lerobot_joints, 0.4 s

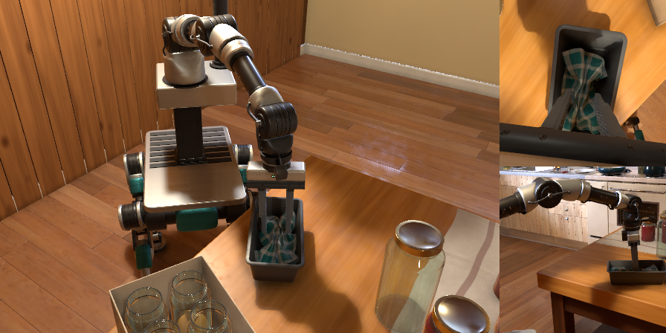R joints -13 69 3 41 -3 65 30, 716 169 821, 9 2 -100, -25 -97 -4, 46. Torso joints 149. Camera 1534 -47 1540, -82 15 -55, 17 98 1
{"j1.pos": -12.7, "j2.pos": 69.0, "j3.pos": 3.0, "j4.pos": 40.7, "j5.pos": -3.1, "j6.pos": 65.1, "j7.pos": 29.5, "grip.pos": 36, "t1.pos": 149.2}

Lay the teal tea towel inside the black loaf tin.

{"j1.pos": -12.4, "j2.pos": 57.2, "j3.pos": 3.0, "j4.pos": 48.6, "j5.pos": -2.8, "j6.pos": 69.1, "j7.pos": 29.6, "grip.pos": 36, "t1.pos": 149.2}
